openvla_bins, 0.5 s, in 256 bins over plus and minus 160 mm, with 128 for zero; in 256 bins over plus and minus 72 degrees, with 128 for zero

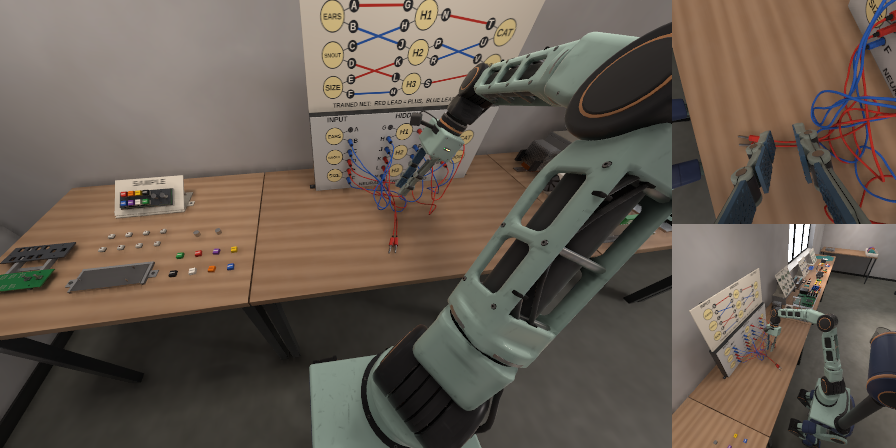R 201 -115 663, -39 63 67, -4 -74 67, 26. Base. Head -7 47. Camera 593, 0 -68 -73

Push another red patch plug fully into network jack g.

128 200 121 128 75 71 48 128 128 128 128 128
